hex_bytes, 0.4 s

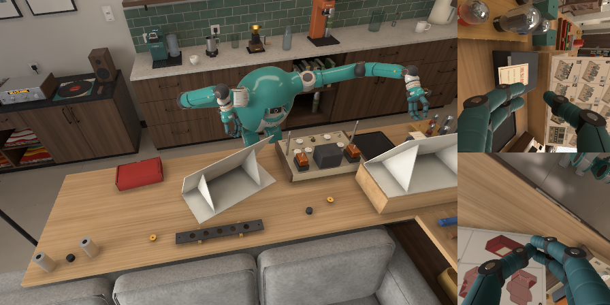R -24 836 1025, 21 97 -15, 70 -5 71, 0, tips 0 -4 145, 12 4 146, -12 5 146. L 902 817 1070, 7 58 -81, 4 -81 -58, 26, tips 0 22 146, 12 -21 146, -12 -21 147. Base. Camera 1854, -5 68 73, 100 7 0

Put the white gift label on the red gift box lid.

800800800800800800FFF8008008008008008008008008007EF6189C78018197F2CB8800800800800800800800800800800800800
